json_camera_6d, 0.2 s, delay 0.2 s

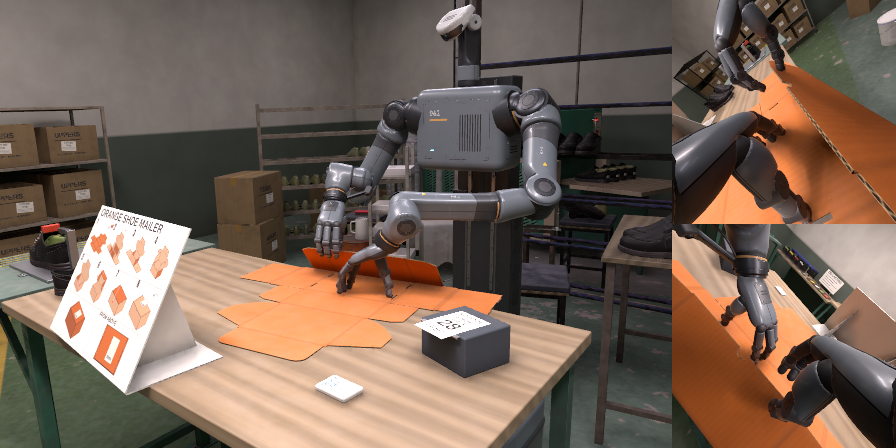R 0 72 1444, 2 99 16, -27 16 -95, 38, tips 17 21 123, 26 75 125, 6 75 124, -15 75 121. L 79 165 1347, 1 98 21, 87 10 -48, 96, tips 18 12 121, 29 -106 123, 6 -108 124, -18 -107 121. Base. Camera 1239, -4 -98 -21
{"right": {"position": [0.000, 0.072, 1.444], "rotation": [0.962, 0.024, -0.271, -0.271, 0.164, -0.949], "gripper": 0.038, "thumb": [0.017, 0.021, 0.123], "index": [0.026, 0.075, 0.125], "middle": [0.006, 0.075, 0.124], "ring": [-0.015, 0.075, 0.121]}, "left": {"position": [0.079, 0.165, 1.347], "rotation": [0.493, -0.193, 0.849, 0.870, 0.095, -0.484], "gripper": 0.096, "thumb": [0.018, 0.012, 0.121], "index": [0.029, -0.106, 0.123], "middle": [0.006, -0.108, 0.124], "ring": [-0.018, -0.107, 0.121]}, "base": [0.000, 0.000, 0.000]}

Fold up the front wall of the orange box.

{"right": {"position": [0.009, 0.058, 1.512], "rotation": [0.993, -0.016, -0.113, -0.113, 0.047, -0.993], "gripper": 0.036, "thumb": [0.017, 0.024, 0.123], "index": [0.026, 0.075, 0.124], "middle": [0.006, 0.075, 0.124], "ring": [-0.015, 0.076, 0.121]}, "left": {"position": [0.081, 0.171, 1.349], "rotation": [0.494, -0.200, 0.846, 0.869, 0.075, -0.490], "gripper": 0.096, "thumb": [0.018, 0.007, 0.123], "index": [0.029, -0.106, 0.124], "middle": [0.006, -0.107, 0.126], "ring": [-0.018, -0.107, 0.121]}, "base": [0.000, 0.000, 0.000]}
